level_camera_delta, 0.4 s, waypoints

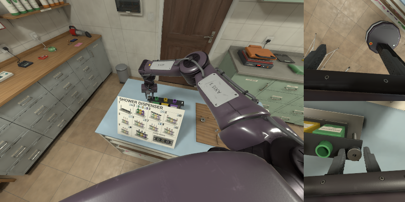R -17 609 515, 0 100 0, -100 0 -4, 35. L -542 296 37, 0 100 0, 95 0 30, 110. Base. Head -17 52. Camera 753, 0 79 61, 100 0 0

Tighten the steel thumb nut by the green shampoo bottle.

R499500500501399500500 L500500500 B500500500 E501500
